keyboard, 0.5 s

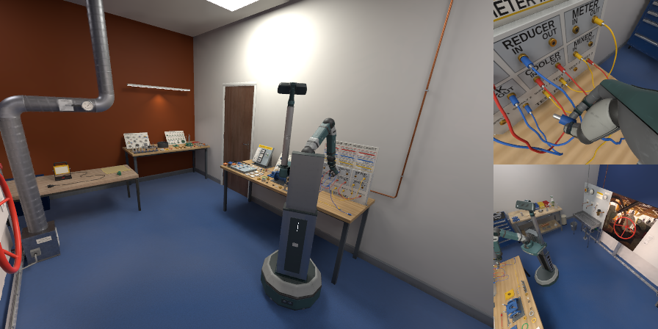R 898 660 1995, -17 78 61, 83 44 -33, 1, tips 15 37 124, 16 60 125, 7 45 62. Base. Camera 1711, 2 28 96, 100 -5 0

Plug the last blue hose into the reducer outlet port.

> d102 r28 s4 i2 e19 j8 x1
